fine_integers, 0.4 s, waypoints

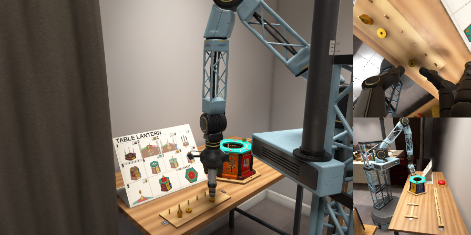R 317 313 873, 0 0 -100, 90 -43 0, 36, tips 0 -31 176, 30 125 157, 0 29 178, -30 122 159. Base. Camera -551 699 1377, 94 -26 -21, -27 -96 -2
31706,31292,87288,26500,16796,-17,3626,0,-3096,17614,3034,12474,15675,0,2859,17834,-3034,12228,15919,0,0,0

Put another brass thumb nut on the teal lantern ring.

31791,31322,84747,26496,16812,-17,3599,0,-2992,17618,3034,12482,15666,0,2817,17840,-3034,12590,15564,10,2,-1
